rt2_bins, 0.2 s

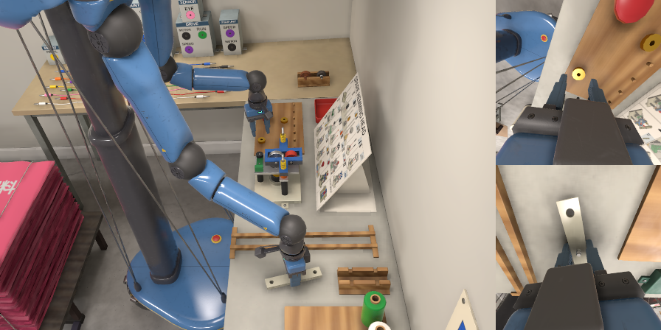R 437 -368 19, 0 0 -100, 25 -97 0, 30. L 323 236 67, 0 0 -100, 96 29 0, 43. Base. Camera 453 -1087 1175, -10 71 -69, 99 6 -9

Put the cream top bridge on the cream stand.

0 127 140 145 128 127 139 207 128 128 128 128 128 128 137 128 128 128
